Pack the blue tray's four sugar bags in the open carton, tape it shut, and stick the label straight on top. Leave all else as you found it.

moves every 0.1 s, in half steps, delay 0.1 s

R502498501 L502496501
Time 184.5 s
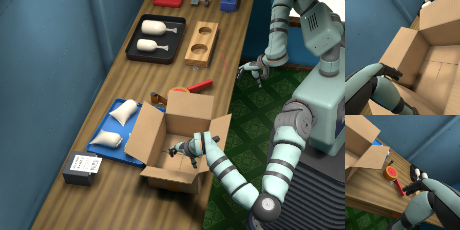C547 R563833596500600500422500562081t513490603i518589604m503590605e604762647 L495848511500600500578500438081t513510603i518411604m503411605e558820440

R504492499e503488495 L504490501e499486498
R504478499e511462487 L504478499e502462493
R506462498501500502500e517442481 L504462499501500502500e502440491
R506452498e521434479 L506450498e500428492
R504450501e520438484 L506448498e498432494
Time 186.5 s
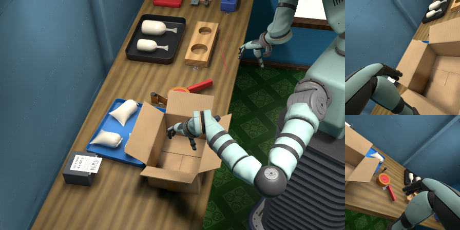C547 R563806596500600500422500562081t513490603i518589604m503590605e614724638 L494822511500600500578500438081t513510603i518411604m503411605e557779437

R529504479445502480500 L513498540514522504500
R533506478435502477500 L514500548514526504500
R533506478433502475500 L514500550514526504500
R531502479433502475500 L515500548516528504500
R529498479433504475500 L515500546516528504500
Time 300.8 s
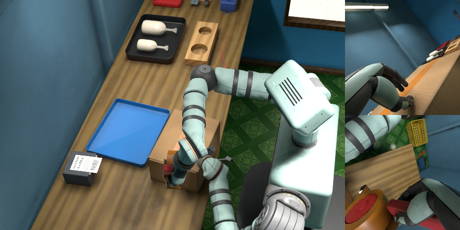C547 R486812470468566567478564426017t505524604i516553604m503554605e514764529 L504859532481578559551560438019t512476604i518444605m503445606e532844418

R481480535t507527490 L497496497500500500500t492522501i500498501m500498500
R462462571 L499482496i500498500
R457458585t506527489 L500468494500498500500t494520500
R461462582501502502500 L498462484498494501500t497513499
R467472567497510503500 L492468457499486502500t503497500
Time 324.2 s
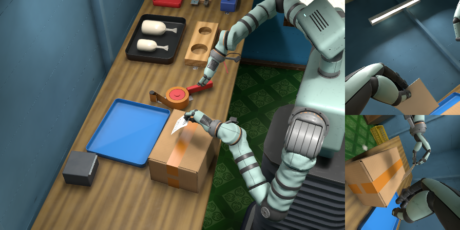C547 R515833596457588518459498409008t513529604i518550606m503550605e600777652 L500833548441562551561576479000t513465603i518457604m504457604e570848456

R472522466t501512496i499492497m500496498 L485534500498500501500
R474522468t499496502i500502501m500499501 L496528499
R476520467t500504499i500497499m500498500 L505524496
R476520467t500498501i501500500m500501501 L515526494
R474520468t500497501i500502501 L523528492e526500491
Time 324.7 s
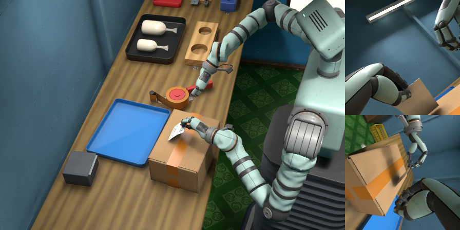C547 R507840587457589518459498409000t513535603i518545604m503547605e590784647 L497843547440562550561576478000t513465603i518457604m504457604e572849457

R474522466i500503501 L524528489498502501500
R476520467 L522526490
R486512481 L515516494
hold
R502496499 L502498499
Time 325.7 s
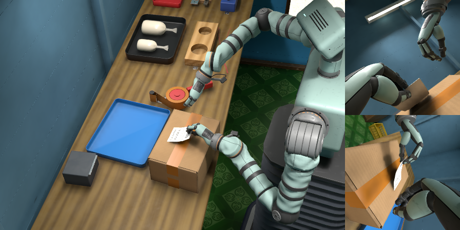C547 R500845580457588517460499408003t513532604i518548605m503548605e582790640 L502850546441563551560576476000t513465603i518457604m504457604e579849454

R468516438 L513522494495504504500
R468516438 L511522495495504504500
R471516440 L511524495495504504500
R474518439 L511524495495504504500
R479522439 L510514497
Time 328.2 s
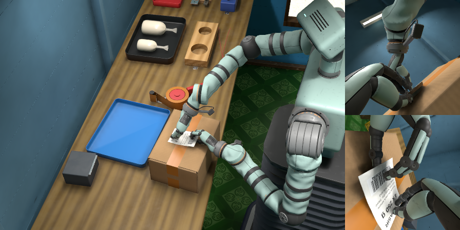C547 R487860551456588517460498408003t513531605i518546606m503548605e565803613 L506858544440563550556577470009t513474603i518451604m504452604e584849453

L502496499t500502501i500495501m500494501
L513494494t500504501i500494501m500494501
R502502501 L528492488
R505490503i501506502 L532488481t500508500i500492500m500492500e520494474
R508476500 L527484472t500512500i500487500m500488500e513490465
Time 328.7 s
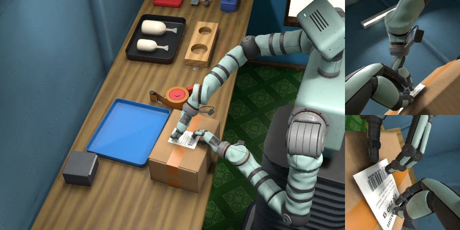C547 R487860551457588517460498408004t513531605i518548605m503548605e565803613 L510857542440563549556577469018t513476604i518445605m504445605e587849451

R532476487i500501500 L512478453t500515500i500485500m500485500e508484454
R560488477i499497499 L499472438
R549500482i499496499 L493470431
R519510495 L488468429
R504516499 L480470429
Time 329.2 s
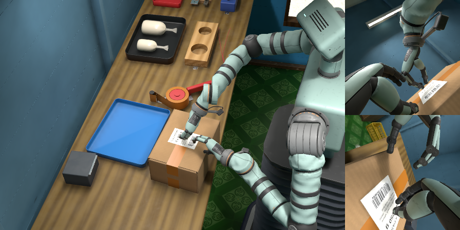C547 R496857548456588518460499408004t513531605i518549606m503548605e568804617 L511851527441563550556577469049t512491604i518430605m504430605e589843437

R500518500 L471474433500500500500
L467476434e480464445
L467476434e483462449
R505490503 L468474436e491462455
R510476499 L470476438e496464462
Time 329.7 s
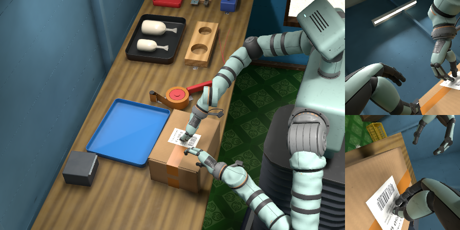C547 R495860547457588517460498408003t513531605i517547605m503548605e568806616 L503845510441563550556577469050t512492604i518430605m504430605e585833421

R536476488 L483484461
R562486478 L497492488
R548500485
R519510495
R504516499
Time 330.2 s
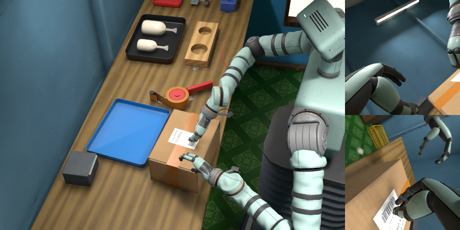C547 R505857544457588517460498408004t513531605i518548606m503548605e571808619 L499842501441563550556577469050t512492604i518430605m504430605e584828415

R501518502 L500498500
R502510501
hold
R503504503
Ri501501500
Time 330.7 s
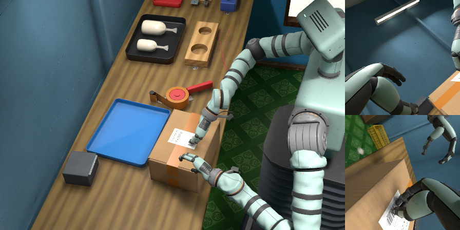C547 R505860544456588517460498408003t513531605i517547605m503548605e572810618 L498842501441563550556577469050t512492604i518430605m504430605e584828415

hold
hold
hold
hold
Ri501501501 L503496503
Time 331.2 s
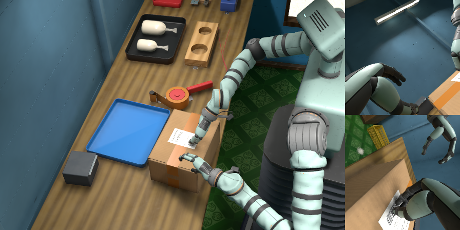C547 R505860544456588517460498408004t513531605i517547605m503548605e572810618 L498842501441563550556577469050t512492604i518430605m504430605e584828415

L504496505
hold
hold
hold
R510468512t500495500i501507500m500505500
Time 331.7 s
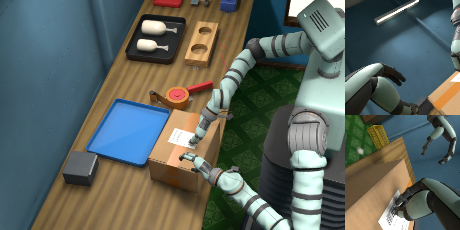C547 R505860544456588517460498408003t513531605i518547605m503548605e572810618 L499842501441563550556577469050t512492604i518430605m504430605e584828416

R518434526t500489500i501515500m500510500
R529432550t500484500i500516500m500515500
R544448575t500485500i499513500m500514500 L504496501
R551458585
R552460587
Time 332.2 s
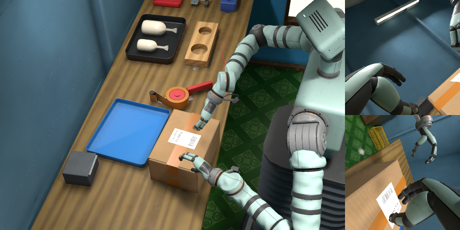C547 R510848554457588517460498408032t513518605i518563606m503561605e576802630 L498842501441563550556577469050t512492604i518430605m504430605e584828415

R552462587t500498500
R547464580
R531476550
hold
hold
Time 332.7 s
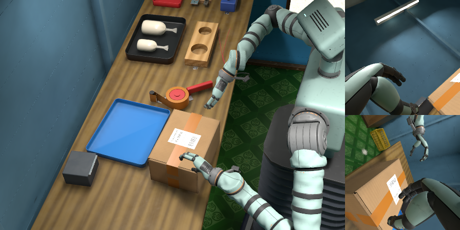C547 R522839575456588517460498408041t512513605i518566605m503566605e592791647 L499842502441563550556577469050t512492604i518430605m504430605e584828415

hold
hold
hold
R505498503
hold
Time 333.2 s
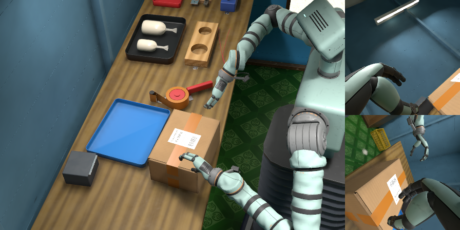C547 R522839575457588517460499408041t512513605i518566605m503566605e592790647 L499842501441563550556577469050t512492604i518430605m504430605e584828415

R503498503
hold
hold
hold
hold
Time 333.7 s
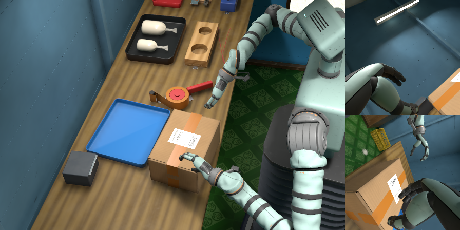C547 R522839575457588517460499408041t512513605i518566605m503566605e593790647 L499842501441563550556577469050t512492604i518430605m504430605e584828415

hold
hold
hold
hold
hold
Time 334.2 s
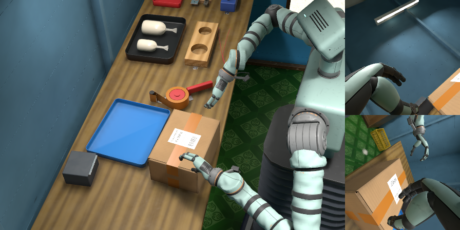C547 R522839575457588517460499408041t512513605i518566605m503566605e593790647 L499842501441563550556577469050t512492604i518430605m504430605e584828415

done
